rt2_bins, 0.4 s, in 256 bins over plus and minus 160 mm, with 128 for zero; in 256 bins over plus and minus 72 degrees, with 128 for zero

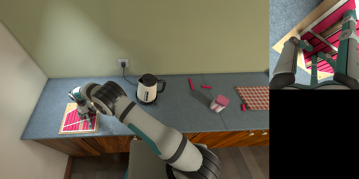R 415 561 18, -2 0 -100, -10 99 0, 22, tips 0 -19 133, 105 -34 136, 11 15 133, -11 15 133, -108 -35 134. Base. Camera 15 195 904, 59 3 -81, 6 -100 0

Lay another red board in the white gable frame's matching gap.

0 128 128 137 128 128 128 211 128 128 128 131 127 124 128 128 128 128 128 128 126 128 126 128 128 128
